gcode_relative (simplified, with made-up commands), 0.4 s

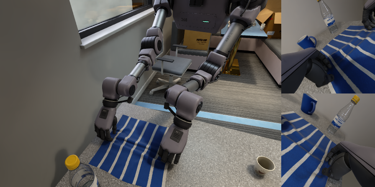R 714 -53 15, -3 -1 -100, 95 31 -3, 19, tips 16 30 125, 22 66 125, 5 62 125, -13 67 122, -32 65 110. L 639 184 15, -1 -9 -100, -100 -9 2, 20, tips 16 -30 124, 22 -65 126, 5 -65 124, -12 -65 122, -32 -67 110. Base. Camera 938 341 561, -59 -54 -60, -64 77 -6

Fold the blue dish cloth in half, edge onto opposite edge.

T1 G91 G1 X3.6 Y0.6 Z0.2 A0.0 B0.0 C0.0 S36.8
T1 M100 (thumb) -0.3 2.9 0.6
T1 M100 (index) -0.2 6.1 0.3
T1 M100 (middle) 0.0 7.3 -0.3
T1 M100 (ring) 0.2 -0.3 -0.6
T1 M100 (little) -0.9 3.8 -0.8
T2 G91 G1 X4.2 Y1.4 Z-0.1 A0.0 B0.0 C0.0 S34.1
T2 M100 (thumb) 0.6 -1.4 0.1
T2 M100 (index) -0.2 0.8 -0.9
T2 M100 (middle) 0.0 -2.3 -0.3
T2 M100 (ring) -0.5 -3.5 0.2
T2 M100 (little) -0.5 -2.2 -0.3
